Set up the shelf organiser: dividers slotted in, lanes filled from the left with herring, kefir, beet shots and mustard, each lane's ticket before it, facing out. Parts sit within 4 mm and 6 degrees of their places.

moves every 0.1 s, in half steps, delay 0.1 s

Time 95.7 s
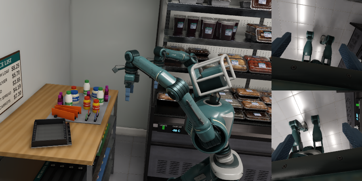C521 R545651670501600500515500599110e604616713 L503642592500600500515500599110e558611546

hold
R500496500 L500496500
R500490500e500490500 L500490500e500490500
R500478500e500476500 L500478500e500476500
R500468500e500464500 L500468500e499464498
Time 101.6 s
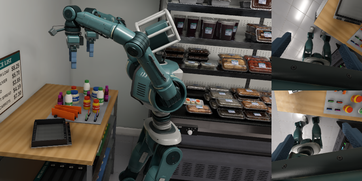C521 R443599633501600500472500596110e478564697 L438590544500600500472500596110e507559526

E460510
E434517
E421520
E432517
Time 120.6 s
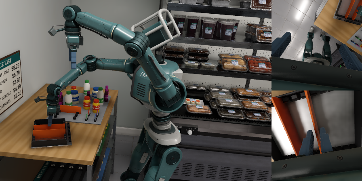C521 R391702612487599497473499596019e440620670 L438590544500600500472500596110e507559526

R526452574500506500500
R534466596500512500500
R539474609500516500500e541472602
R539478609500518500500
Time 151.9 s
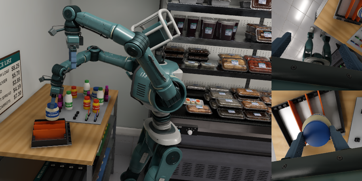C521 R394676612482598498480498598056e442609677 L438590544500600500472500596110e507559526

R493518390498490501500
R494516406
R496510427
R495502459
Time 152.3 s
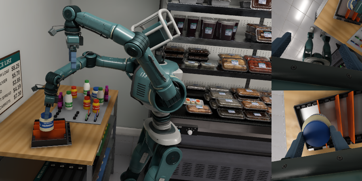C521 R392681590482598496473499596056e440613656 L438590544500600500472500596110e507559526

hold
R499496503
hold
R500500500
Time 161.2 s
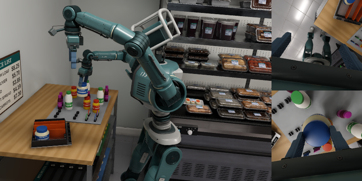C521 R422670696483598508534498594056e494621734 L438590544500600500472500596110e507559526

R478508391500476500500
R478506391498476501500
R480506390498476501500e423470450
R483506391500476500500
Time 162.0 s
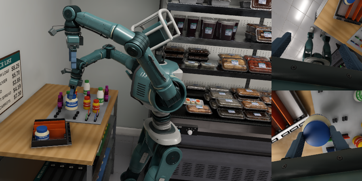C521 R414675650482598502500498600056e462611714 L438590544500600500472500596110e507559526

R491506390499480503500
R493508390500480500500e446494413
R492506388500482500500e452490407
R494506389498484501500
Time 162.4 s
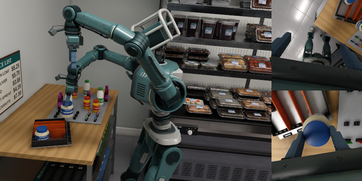C521 R412678628482598499485498599056e449610697 L438590545500600500472500596110e507559526

R497506390499486503500
R498504392499488503500
R500506397500490500500
R500504410
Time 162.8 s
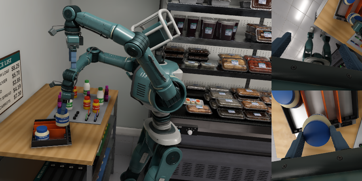C521 R410680604482598496475499597056e442610677 L438590544500600500472500596110e507559526

R501504429
R500500461
hold
hold
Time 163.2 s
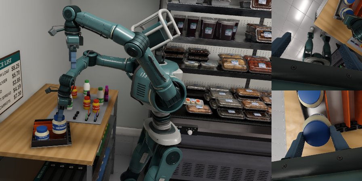C521 R410681589482598496473499596056e440612663 L438590544500600500472500596110e507559526

hold
R491516499
R482536496502500499500
R480554497
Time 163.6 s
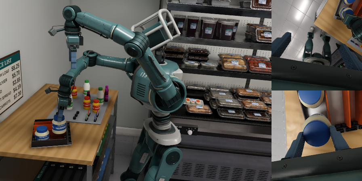C521 R410682589482598496473499596056e440613663 L438590544500600500472500596110e507559526

R486556497
R496548500
R500534500
R502518499
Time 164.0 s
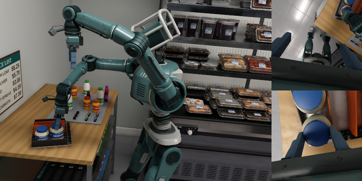C521 R407694589482598497473498596056e439619659 L438590544500600500472500596110e507559526

R502510499500500500510
R500500500500500500508
hold
hold
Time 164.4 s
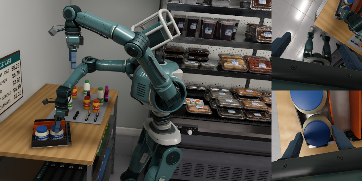C521 R407697589482598497473498596064e439621659 L438590544500600500472500596110e507559526

R500502500
hold
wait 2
R500472506
R501444515500500500490
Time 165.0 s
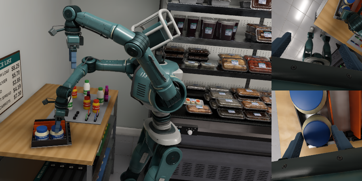C521 R407697589482598497473498596064e439621659 L438590544500600500472500596110e507559526

R498438535e503460542
R497456561500502500500e505468560
R495472588500504500500e511474579
R495484605500506500500e517484592
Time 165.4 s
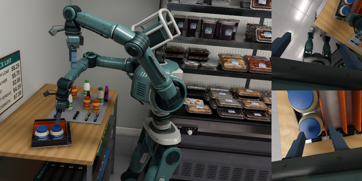C521 R406686596482598497473498596054e440614667 L438590544500600500472500596110e507559526

R494490614500508500500
R494490614500510500500
R494490614500510500500
R494490614502512499500
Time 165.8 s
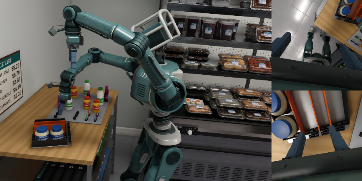C521 R405683621482598497479499598054e447612692 L438590544500600500472500596110e507560526

R494490614502512499500
R493490612500512500500
R493490612500512500500
R495490611500514500500e552500564
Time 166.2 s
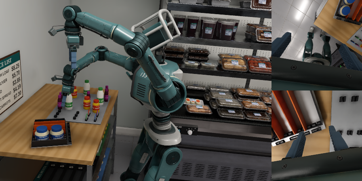C521 R404682642482598499487499599054e454613705 L438590544500600500472500596110e507560526

R495490611500514500500
R494490614500512500500
R494492614500510500500
R493490612500510500500
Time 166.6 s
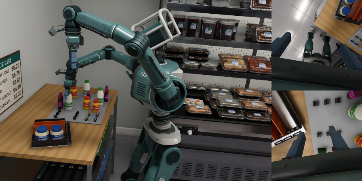C521 R403679665482598500496499600054e466614718 L438590544500600500472500596110e507559526

R493488612500508500500
R494488609503506501500
R496492591503504501500
R496494570
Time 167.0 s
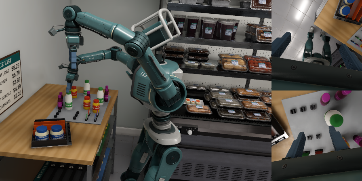C521 R402677691481598501502499600054e478617727 L438590544500600500472500596110e507559526

R496496540500502500500
R497498516
hold
hold
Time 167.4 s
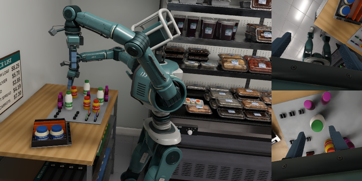C521 R401676698481598501503499600054e480617728 L438590544500600500472500596110e507559526

R494522500
R490544502
R490552502
R496544500500498500474
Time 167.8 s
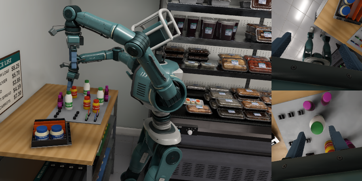C521 R400682698482598502503499600054e478618727 L438590544500600500472500596110e507559526

R500528500
R500514500500500500500
hold
R500500500
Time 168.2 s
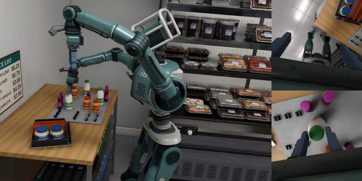C521 R400687698482598501502499600034e478619727 L438590544500600500472500596110e507559526

hold
hold
R500500500500500500496
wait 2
R498482490
R496464474
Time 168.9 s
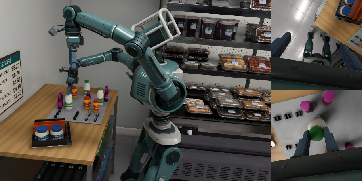C521 R400686698482598501502499600030e478618727 L438590544500600500472500596110e507559526

R490458444500498500500e477482483
R487464419500496500500e460478472
R484472401500494500500e450478463
R484480395500492500500
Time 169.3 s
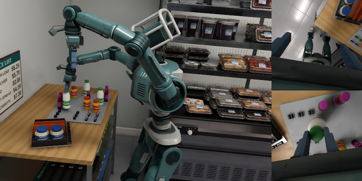C521 R398679685482598501501499600030e473616724 L438590544500600500472500596110e507559526

R483484393500490500500
R485484392500488500500
R483482393500488500500
R483482393498488501500
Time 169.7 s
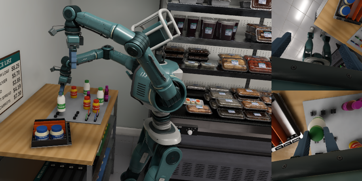C521 R393675661482598500492498600030e459612711 L438590544500600500472500596110e507559526

R483482393498486501500e451482433
R483482393500486500500
R483484393500488500500
R483486393500488500500
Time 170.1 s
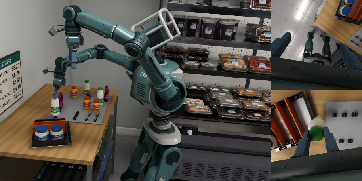C521 R390672641482598498484499599030e451609700 L438590544500600500472500596110e507559526

R483490393499488503500
R483494393499488503500
R483498393500490500500
R485500397500492500500
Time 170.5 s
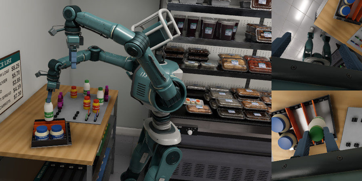C521 R387671619482598497476499597030e443609682 L438590544500600500472500596110e507559526

R488500411
R489498431
R495500463
R498500488
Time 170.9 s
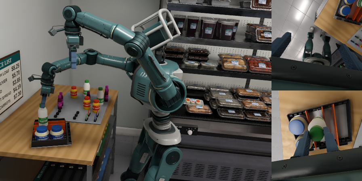C521 R384671602482598496473499596030e440610664 L438590544500600500472500596110e507559526

hold
hold
R490518497
R479538495
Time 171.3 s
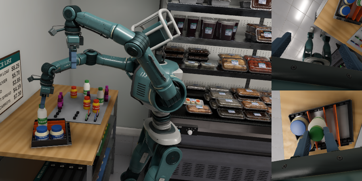C521 R384671601481598496473499596030e440610663 L438590544500600500472500596110e507559526

R479558495
R487560499
R496552500
R500536500
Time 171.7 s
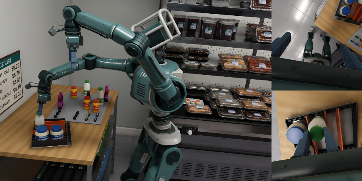C521 R380683601482598496473499596030e439616659 L438590544500600500472500596110e507559526

R500520500
R500510500498500501510
R500504500498500501508
R500502500500500500500
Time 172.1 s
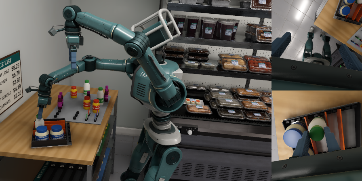C521 R380687601481598495473499596038e439619659 L438590544500600500472500596110e507559526

R500500500
hold
hold
hold
R501472504e500480504
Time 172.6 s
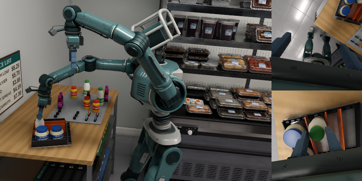C521 R380687601481598496473499596038e439619659 L438590544500600500472500596110e507559526

R506446511500500500515e503460518
R518442532e502462546
R533460554e509468574
R542478576500504500500e514476595
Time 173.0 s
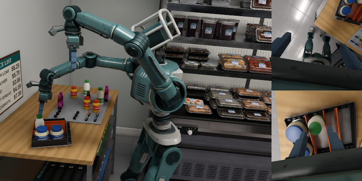C521 R382679603481598496473499596049e440613663 L438590544500600500472500596110e507559526

R551494590499508498500
R556498598499512498500
R557502600501512497500
R557502600502514499500
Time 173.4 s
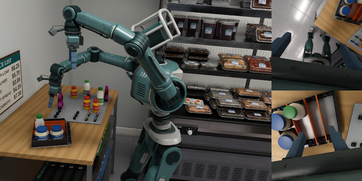C521 R392676621481598496478500597053e444610684 L438590544500600500472500596110e507559526

R556502598500516500500
R557500600500516500500
R557502600501518497500
R556502598501518497500
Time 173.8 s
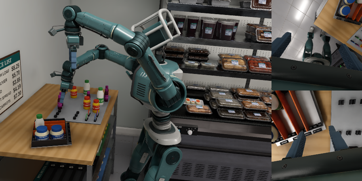C521 R404676641480598498488500599053e455610705 L438590544500600500472500596110e507559526

R554500599502518499500
R554500599500520500500
R554500599500520500500
R556500598501518497500
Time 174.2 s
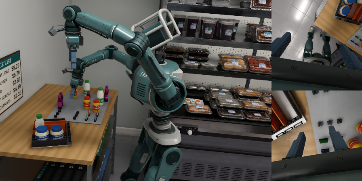C521 R416676662481598501502499600053e470614722 L438590544500600500472500596110e507559526

R557500600501518497500
R556500598502518499500
R556500598502518499500
R554500599502516499500e608542526
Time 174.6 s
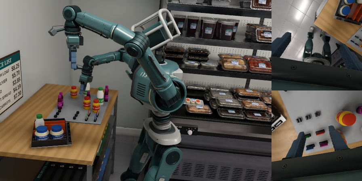C521 R427676682482598503515499599053e491620733 L438590544500600500472500596110e507559526

R556502598500516500500e608548515
R556502597500514500500
R556500598502514499500
R556500597502512499500
